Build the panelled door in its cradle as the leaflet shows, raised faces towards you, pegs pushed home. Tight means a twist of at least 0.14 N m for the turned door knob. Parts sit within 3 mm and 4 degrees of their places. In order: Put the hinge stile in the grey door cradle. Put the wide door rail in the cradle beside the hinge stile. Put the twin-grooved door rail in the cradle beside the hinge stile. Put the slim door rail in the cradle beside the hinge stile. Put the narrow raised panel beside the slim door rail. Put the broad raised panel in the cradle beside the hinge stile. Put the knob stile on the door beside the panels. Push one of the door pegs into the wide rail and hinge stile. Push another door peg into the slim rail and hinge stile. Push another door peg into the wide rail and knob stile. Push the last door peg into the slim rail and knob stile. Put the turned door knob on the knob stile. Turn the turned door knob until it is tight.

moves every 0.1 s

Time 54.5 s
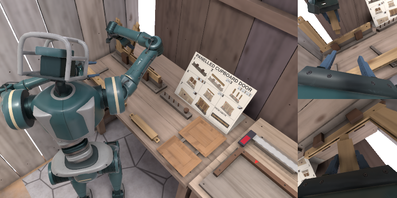C549 R476734566546580540455483587048e509686498 L424749526581532550527556421067e311743469

R529517490497485481500
R526515491497486482500e514503490
R519510493498489486500e510501492
R512506496499493491500
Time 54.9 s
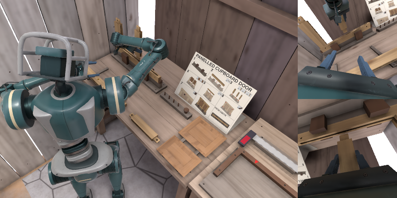C549 R486739563555569547437498578048e515687494 L424749526581532550527556421067e311743469

R506503498
hold
hold
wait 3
R500502500
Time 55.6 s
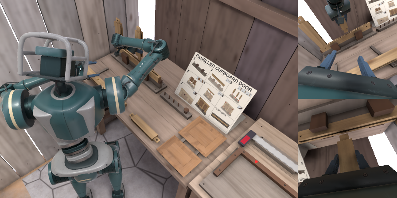C549 R487740563556568547436499577048e516688494 L424749526581532550527556421067e311743469

R500504500
R500506500
R500505499
hold
